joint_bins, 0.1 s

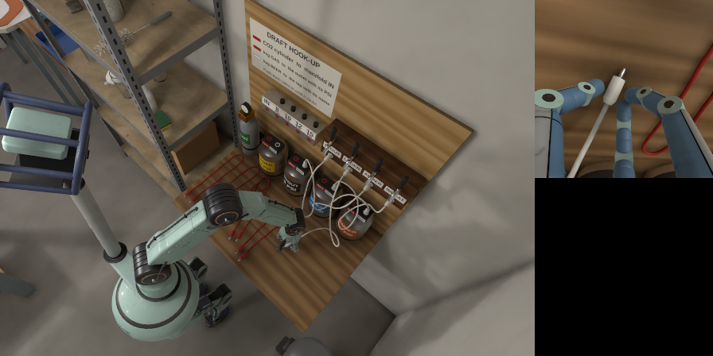R joints 30 35 99 12 40 -107, 422 -245 32, 0 6 -100, 37 93 5, 20, tips 0 -34 147, 9 5 147, -9 5 147. Torso joints 227. Base. Camera 4 -505 1444, 36 33 -87, 68 -74 0

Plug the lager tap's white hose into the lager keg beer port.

128 129 127 128 128 128 35 128 128 128 128 128 128 128 128 128 128 128 128 128
